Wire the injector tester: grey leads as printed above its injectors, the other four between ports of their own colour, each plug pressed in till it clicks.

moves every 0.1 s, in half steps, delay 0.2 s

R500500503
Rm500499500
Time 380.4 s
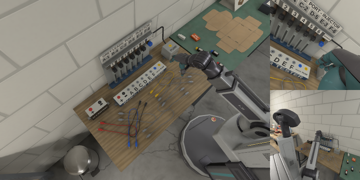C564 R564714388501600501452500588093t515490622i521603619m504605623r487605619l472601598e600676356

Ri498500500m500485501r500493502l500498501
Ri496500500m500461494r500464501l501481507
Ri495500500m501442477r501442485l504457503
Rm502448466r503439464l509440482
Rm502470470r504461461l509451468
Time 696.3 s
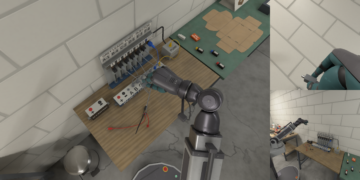C564 R512638324449579534434438544000t516539622i516562622m507532570r492528564l483531556e555630277

R489490494
R493452496t501518492i503481494
R496502499t500516493i502484495
R499538501t500514494i502486496
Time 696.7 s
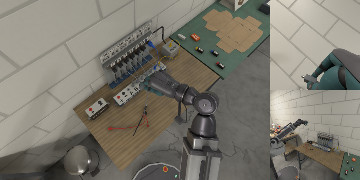C564 R509641322449579535434438544000t516539622i516562622m507532570r492528564l483531556e554632275

R497486503t500515494i502485496
R499450501t500514494i502486496
R499498501t500512495i502488497
R500534503t500510496i502490498
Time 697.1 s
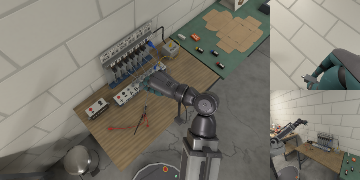C564 R509640322449579535434438544000t516539622i516563622m507532570r492528564l483531556e553631275

R499484504t499509497i501491498
R500436503
R499448501
Rt500510496
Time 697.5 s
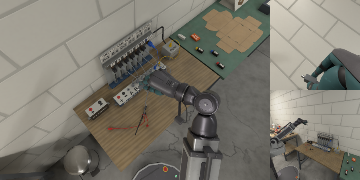C564 R509638321449579535434438544000t516539622i516563622m507532570r492528564l483531556e553630275

Rt501510496i501492498
hold
R500500503
hold
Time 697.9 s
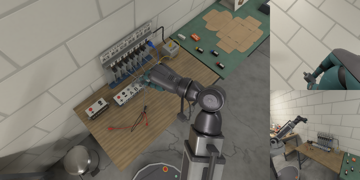C564 R509631321449579535434438544000t515538622i516563622m507532570r492528564l483531556e553624275

hold
hold
hold
hold
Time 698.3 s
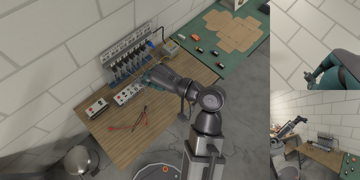C564 R509631321449579535434438544000t515539622i516563622m507532570r492528564l483531556e553624275

hold
hold
hold
hold
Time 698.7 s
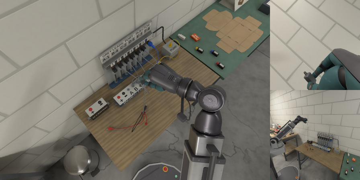C564 R509631321449579535434438544000t515539622i516563622m507532570r492528564l483531556e553624275

hold
hold
hold
hold
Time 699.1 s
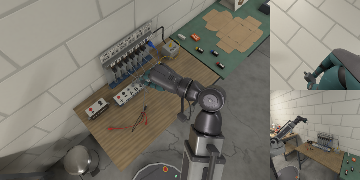C564 R509631321449579535434438544000t515539622i516563622m507532570r492528564l483531556e553624275

R501506521497500500500
R501512541494500500500
R503518562490502501500
R504526578489502500500
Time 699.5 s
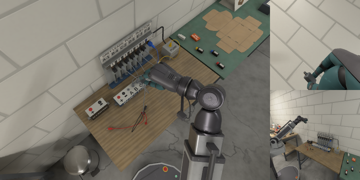C564 R509632324449579534434439544000t515539622i516563622m507532570r492528564l483531556e553624277

R506536591489504500500t501510497i501490498
R508546596487508499500t502512495i502488497
R511558593489512497500t502514494i502485496
R516568586490512496500t502516493i503483495
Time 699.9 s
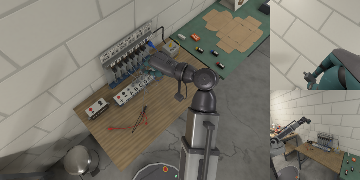C564 R510638340449582528435443550000t515539622i516563622m507532570r492528564l483531556e554626291

R525576576490514496500t502518492i503482495
R534580565492518494500t502520491i503480494
R545584554493520493500
R552586544494520492500
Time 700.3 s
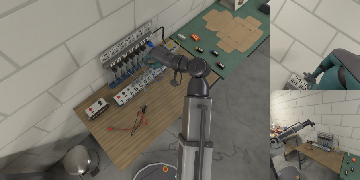C564 R515653357454585525439449560000t515539622i516563622m507532570r492528564l483531556e555634306

R558584538494522492500t503520491
R561582538496522490500
R565580537496522490500
R565578537497522489500
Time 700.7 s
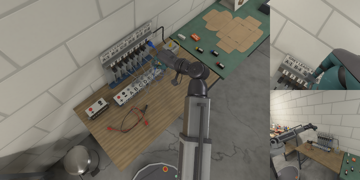C564 R526671366462588527446455571000t515539622i516562622m507532570r492528564l483531556e560646311

R568576537497522489500
R568574537499520487500
R569574535497520486500
R568576531497520486500
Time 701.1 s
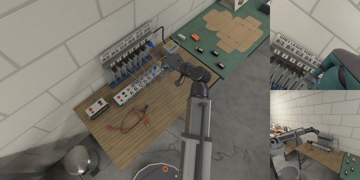C564 R541688374473591530454460580000t515539622i516562622m507532570r492528564l483531556e566657314

R565580525497520486500
R565584520497518486500
R562586511496516484500
R558590504496516484500
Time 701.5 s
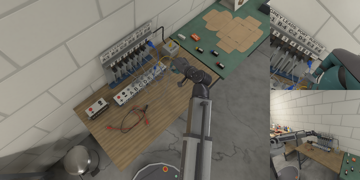C564 R556705380485594531462466586000t515539622i516562622m507532570r492528564l483531556e571669317

R552594499496514484500
R549596493494512486500
R544596484493512484500
R535598479493510484500
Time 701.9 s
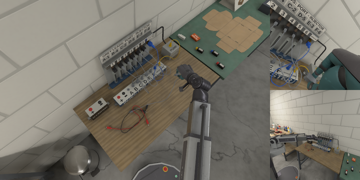C564 R568724380498596529468472591000t515539622i516562622m507532570r492528564l483531556e576682317

R525600472492508486500
R514600466493506487500
R499598459492502489500
R486596452490500487500
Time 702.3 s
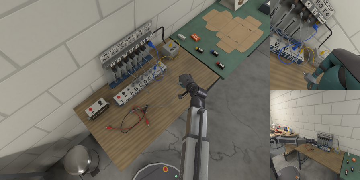C564 R576745375509597524472479594000t515539622i516562622m507532570r492528564l483531556e577697314

R473590448490498487500
R462586445490494490500
R452580443492492492500
R442574445492490492500
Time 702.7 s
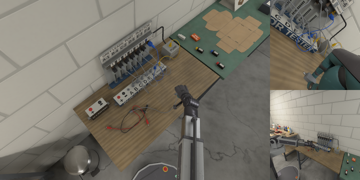C564 R573765364517597519470487595000t515539622i516562622m507532570r492528564l483531556e572712307

R435564452492488494500
R435554460492488494500
R448548473492490497500
R463548483492494500500
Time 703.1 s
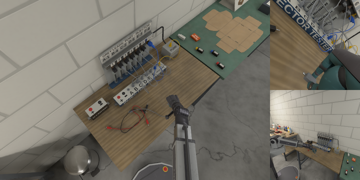C564 R561780352521597515462494592000t515539622i516562622m507532570r492528564l483531556e562723298

R479542493492496503500
R492530497t502514495i502486497
R499516501496500501500t501508497i501492498
Rt502508497
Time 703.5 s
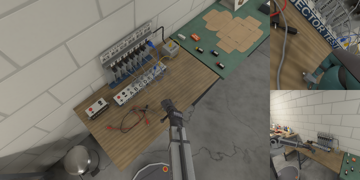C564 R554789348521597511458499591000t515539622i516562622m507532570r492528564l483531556e556730297

Rt502509497
Rt502512496i501490498
Rt502510496i501492498
Rt500503499i500497500r500500499
Rt500499500i500501500r500500501
Rr499500500
Rt500499500r500500499
Rt500498500i500501500r500500499
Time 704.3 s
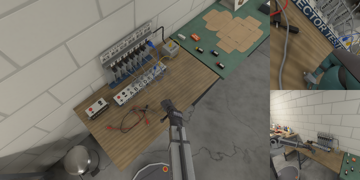C564 R554790348521597509458500591000t515538622i516563622m507532570r492528564l483531556e557731297

Rt500496500i499503500
Rt500490500i499507501m500500504r500500503l500500502
Rt500488500m500501507l499500508
Rt501489500i500502500m500500509r499502507l499500507
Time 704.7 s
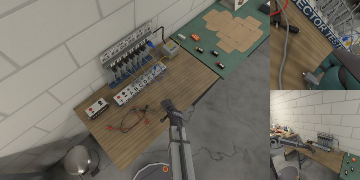C564 R554790348521597509458500591000t515536622i515565623m507532570r492528565l483530556e557731297

Rt501492500i500499500m500502510r499501506l499501510
Ri500497500m500502506
Rm499503506r500501503l500502505
R501500501496500510500t500499500m499502504r500501503l501501502
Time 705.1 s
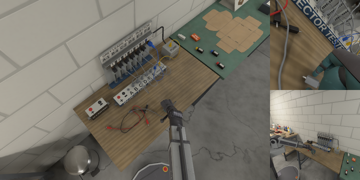C564 R554791348521597509458500591011t515525622i515569623m507533579r492529572l482530564e557731297

R503500503490500521500t500501500r500501503l501501502
R504500504487502533500t500502500m500501502r499501503l501501502
R506500506484502538500t500503500m500501502l500501502
R506502506483500542500t500504500
